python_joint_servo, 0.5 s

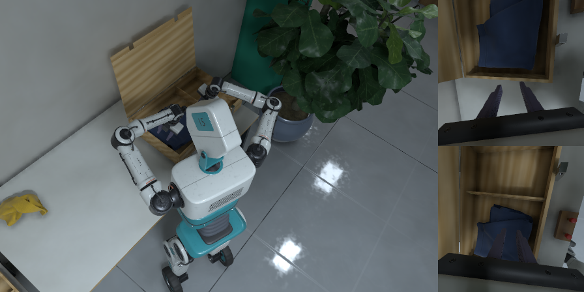R joints 92 55 -87 97 -95 79 114, 550 -274 990, 28 9 -96, -91 -31 -29, 28. L joints 108 7 -104 92 91 -81 21, 482 -5 988, 27 9 -96, -85 -44 -28, 50. Torso joints 377. Base. Camera -505 532 2528, 42 -40 -82, -54 -83 13
right.servo_j([1.614, 0.963, -1.515, 1.695, -1.652, 1.386, 1.985])
right.gripper.move(0.028)
left.servo_j([1.882, 0.124, -1.816, 1.604, 1.591, -1.418, 0.360])
left.gripper.move(0.050)
torso.move(0.377)
base.move(0.000, 0.000, 0.000)

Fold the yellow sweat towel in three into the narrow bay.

right.servo_j([1.646, 0.963, -1.503, 1.766, -1.640, 1.426, 2.055])
right.gripper.move(0.070)
left.servo_j([1.932, 0.434, -1.845, 1.842, 1.593, -1.414, 0.488])
